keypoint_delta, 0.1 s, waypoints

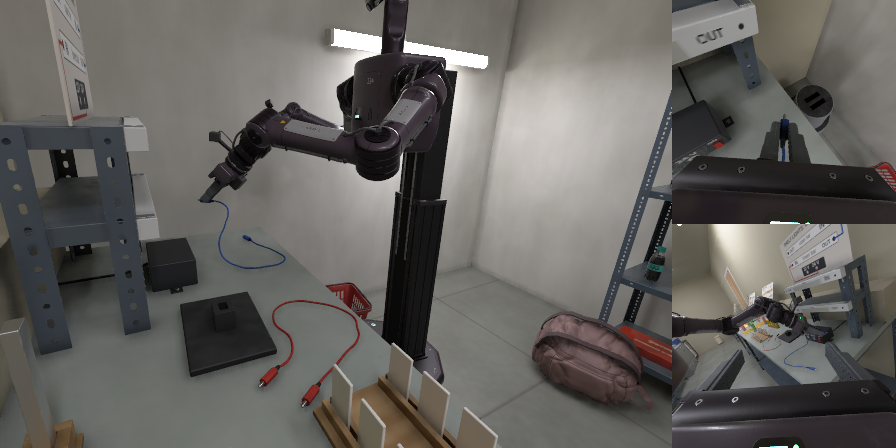R -227 69 1265, -2 7 -100, -95 32 4, 110. L -341 236 923, -68 73 10, 14 0 99, 11. Base. Camera 374, 1 31 95, 100 -4 0

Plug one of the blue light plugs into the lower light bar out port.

R500500499501500500501500500 L460470524493500441507500463 B500500500
